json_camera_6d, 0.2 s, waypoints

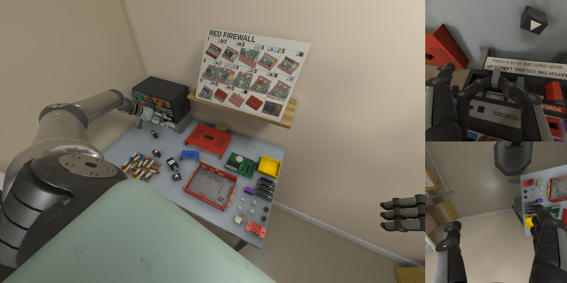R 410 175 277, 0 65 76, -83 -43 36, 126, tips 0 -75 145, 23 74 147, 0 74 147, -23 74 147. L -327 -138 963, 44 17 88, -81 -34 47, 6, tips 0 11 144, 23 -79 145, 0 -12 145, -23 -78 145. Base. Camera 1654, 0 -64 -77
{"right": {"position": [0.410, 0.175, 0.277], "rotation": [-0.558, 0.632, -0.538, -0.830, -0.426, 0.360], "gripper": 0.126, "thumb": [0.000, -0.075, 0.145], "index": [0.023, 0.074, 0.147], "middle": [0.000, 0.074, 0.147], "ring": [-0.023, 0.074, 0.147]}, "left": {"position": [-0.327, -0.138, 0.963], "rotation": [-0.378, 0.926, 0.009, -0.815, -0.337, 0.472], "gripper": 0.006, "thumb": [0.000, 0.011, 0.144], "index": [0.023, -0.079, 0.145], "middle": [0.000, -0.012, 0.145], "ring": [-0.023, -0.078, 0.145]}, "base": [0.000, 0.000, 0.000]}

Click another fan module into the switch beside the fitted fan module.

{"right": {"position": [0.410, 0.175, 0.277], "rotation": [-0.558, 0.632, -0.538, -0.830, -0.427, 0.360], "gripper": 0.126, "thumb": [0.000, -0.075, 0.145], "index": [0.023, 0.074, 0.147], "middle": [0.000, 0.074, 0.147], "ring": [-0.023, 0.074, 0.147]}, "left": {"position": [-0.326, -0.141, 0.965], "rotation": [-0.377, 0.926, 0.009, -0.816, -0.337, 0.469], "gripper": 0.000, "thumb": [0.000, -0.012, 0.131], "index": [0.023, -0.078, 0.145], "middle": [0.000, 0.023, 0.124], "ring": [-0.023, -0.078, 0.145]}, "base": [0.000, 0.000, 0.000]}
